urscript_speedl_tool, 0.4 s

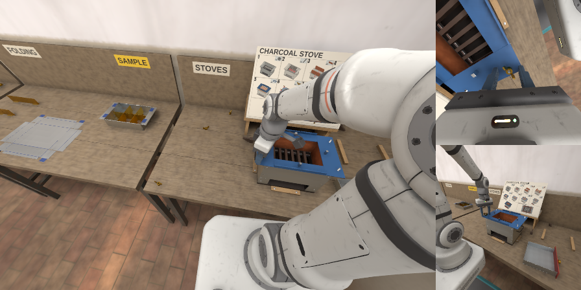R 161 500 344, -1 100 0, -57 -1 -82, 44. Base. Camera 674, 0 78 62, 100 0 0

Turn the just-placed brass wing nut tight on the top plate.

speedl(in_tool([0.003, 0.000, 0.001, -0.01, 0.00, -0.34]), a=5)
rq_move(153)
set_base([0.000, 0.000, 0.000])
